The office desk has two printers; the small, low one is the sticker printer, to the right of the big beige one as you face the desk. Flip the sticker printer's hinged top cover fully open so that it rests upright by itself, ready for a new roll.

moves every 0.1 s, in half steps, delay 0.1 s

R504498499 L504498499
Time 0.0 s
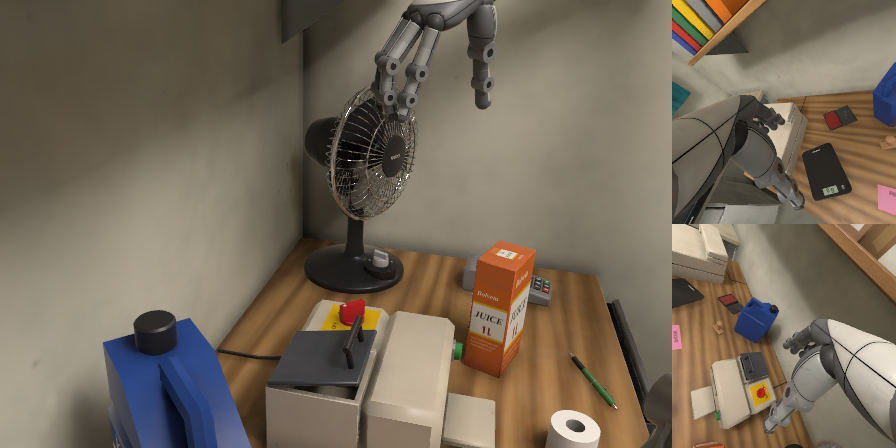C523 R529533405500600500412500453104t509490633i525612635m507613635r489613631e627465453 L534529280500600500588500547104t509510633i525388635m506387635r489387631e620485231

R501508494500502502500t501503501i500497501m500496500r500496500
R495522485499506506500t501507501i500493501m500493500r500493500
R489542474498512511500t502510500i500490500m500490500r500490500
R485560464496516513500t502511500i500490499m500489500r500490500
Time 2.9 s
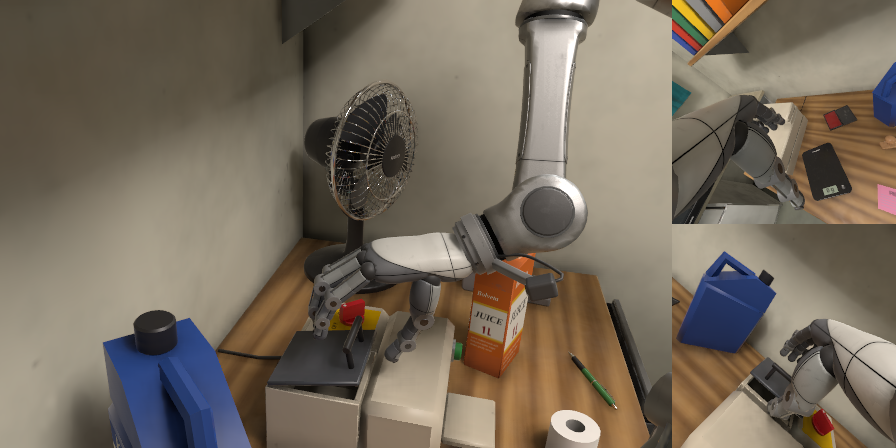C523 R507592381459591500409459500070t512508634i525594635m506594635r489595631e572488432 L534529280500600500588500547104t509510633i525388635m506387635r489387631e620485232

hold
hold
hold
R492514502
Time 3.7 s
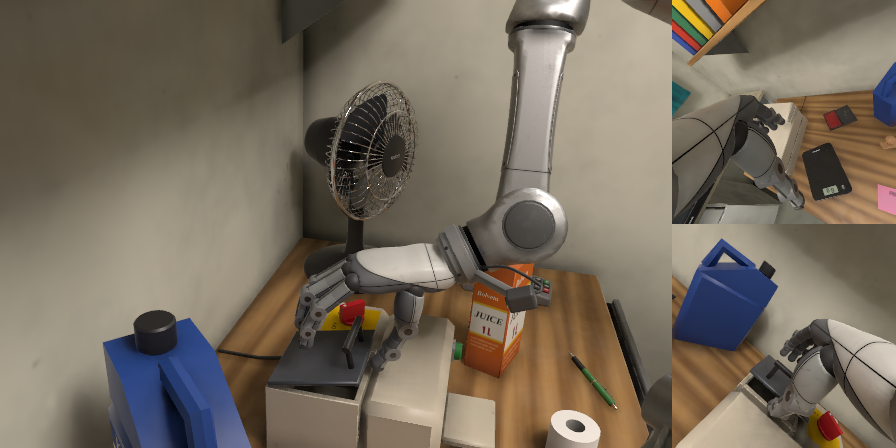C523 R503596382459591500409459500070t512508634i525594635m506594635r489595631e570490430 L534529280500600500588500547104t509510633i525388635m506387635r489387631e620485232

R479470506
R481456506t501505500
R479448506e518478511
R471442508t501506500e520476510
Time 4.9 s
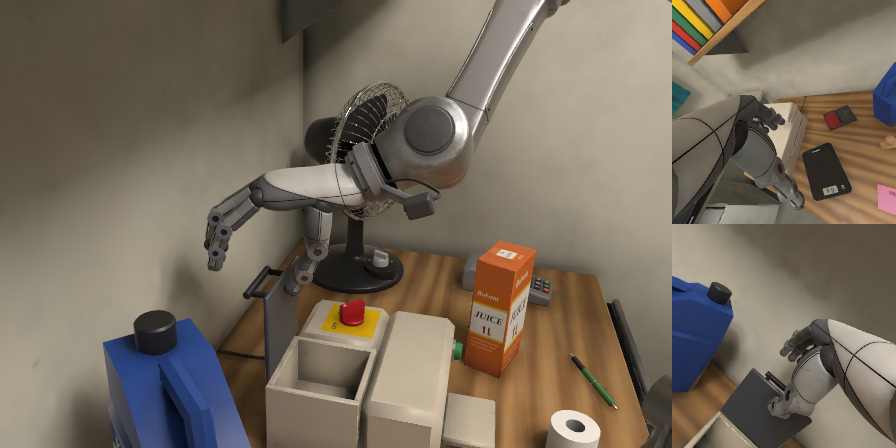C523 R478576389460592500408460500069t512509634i525594635m506594635r489595631e575484433 L534529280500600500588500547104t509510633i525388635m506387635r489387631e620485231

R483496505t500501500
R491498504
R494498501t500501500
hold
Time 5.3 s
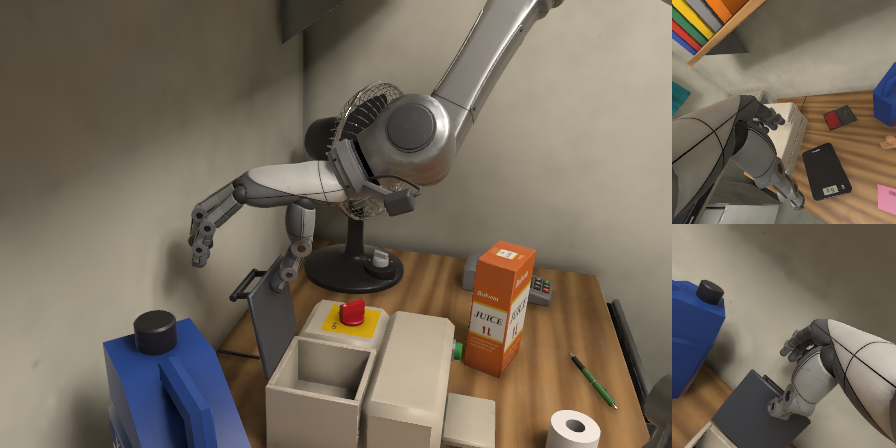C523 R475576389460591500409460500071t511507634i525594635m506594635r489595631e574485432 L534529280500600500588500547104t509510633i525388635m506387635r489387631e620485231

L502498500
Rt501504500
Rt501505500
R502498502
R512494500
R526486495t501506500
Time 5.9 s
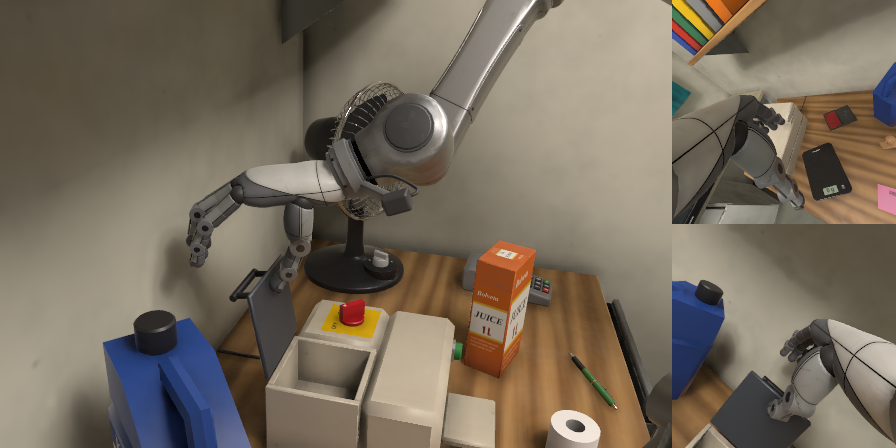C523 R474575389460592500408460500072t511506634i525594635m506594635r489595631e573485431 L534529280500600500588500547104t509510633i525388635m506387635r489387631e620485232

R547476489e521490524
R566468483t500499500e531490535
R582468480t499497500
R585472477
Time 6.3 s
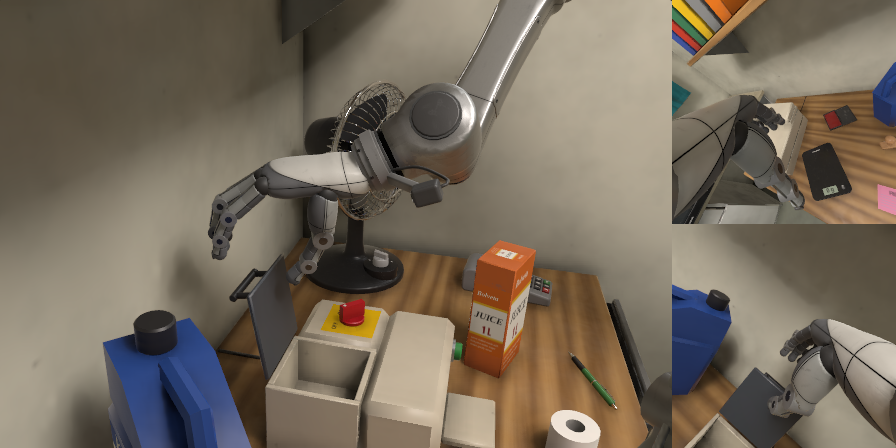C523 R480572388459591500409459500067t512511634i525594635m506594635r489595631e578483437 L534529280500600500588500547104t509510633i525388635m506387635r489387631e620485231

R573480479
R556488485t500499500
R531494492
hold
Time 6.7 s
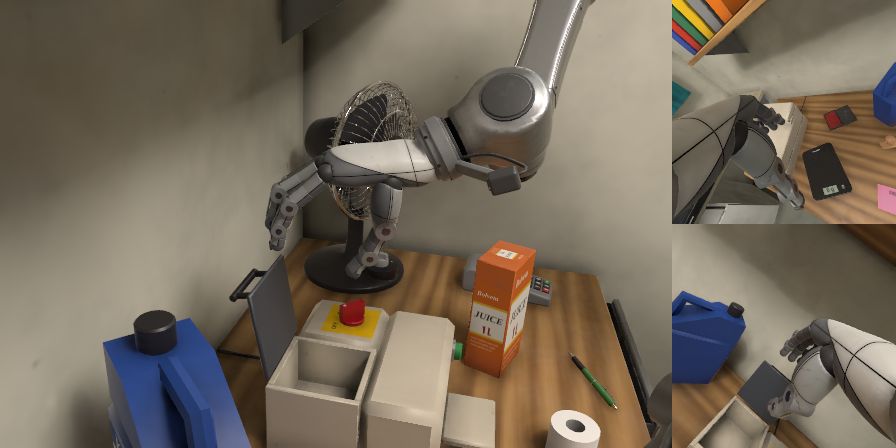C523 R496568384459591500409459500070t512508634i525594635m506594635r489595631e584481443 L535529280500600500588500547104t509510633i525388635m506387635r489387631e620485231

hold
hold
hold
hold
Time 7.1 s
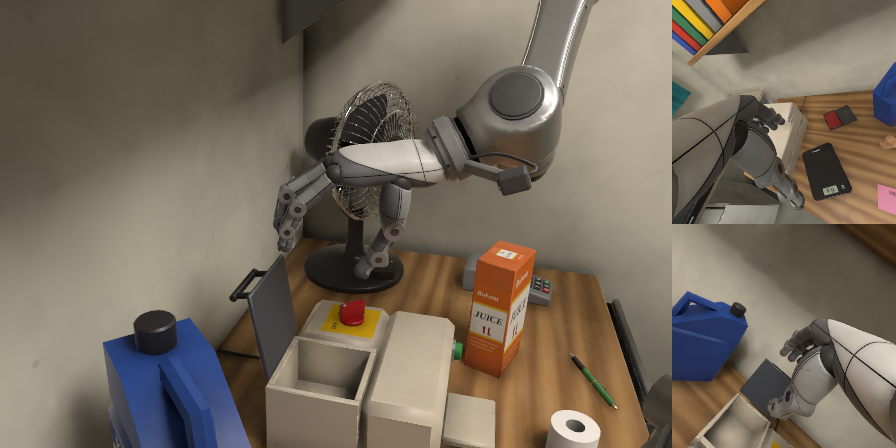C523 R498567383459591500409459500070t512508634i525594635m506594635r489595631e585481443 L534529280500600500588500547104t509510633i525388635m506387635r489387631e620485232

hold
hold
hold
hold
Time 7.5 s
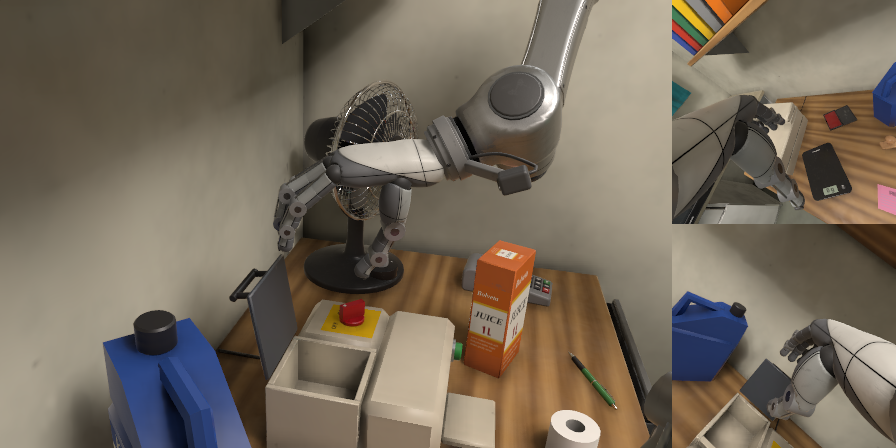C523 R498567383459591500409459500070t512508634i525594635m506594635r489595631e585481443 L534529280500600500588500547104t509510633i525388635m506387635r489387631e620485232

done
